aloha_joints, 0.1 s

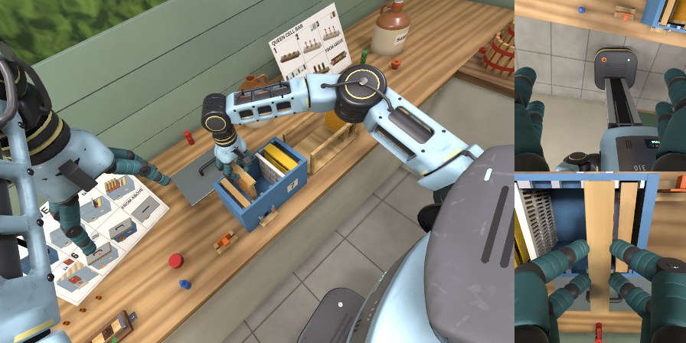R joints 108 17 -110 64 112 -86 -38, 573 -102 1080, 0 0 -100, 16 99 0, 16, tips 19 -17 131, 19 16 131, -19 15 131, -19 -17 131. L joints 145 15 -120 50 -42 115 -58, 478 162 1378, 0 0 -100, 0 -100 0, 112, tips 19 66 131, 19 -66 131, -19 -66 131, -19 66 131. Torso joints 750. Base. Camera 178 133 1673, 46 -36 -81, -75 -64 -15
[2.529, 0.269, -2.092, 0.881, -0.736, 2.011, -1.016, 1.00, 0.019, 0.066, 0.131, 0.019, -0.066, 0.131, -0.019, -0.066, 0.131, -0.019, 0.066, 0.131, 1.889, 0.293, -1.912, 1.109, 1.952, -1.498, -0.666, 0.15, 0.019, -0.017, 0.131, 0.019, 0.016, 0.131, -0.019, 0.015, 0.131, -0.019, -0.017, 0.131, 0.750, 0.000, 0.000, 0.000]

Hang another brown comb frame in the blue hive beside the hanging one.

[2.530, 0.270, -2.092, 0.883, -0.736, 2.010, -1.016, 1.00, 0.019, 0.066, 0.131, 0.019, -0.066, 0.131, -0.019, -0.066, 0.131, -0.019, 0.066, 0.131, 1.809, 0.300, -1.937, 1.136, 1.904, -1.409, -0.650, 0.01, 0.019, -0.004, 0.126, 0.019, -0.002, 0.123, -0.019, -0.003, 0.123, -0.019, 0.001, 0.123, 0.751, 0.000, 0.000, 0.000]
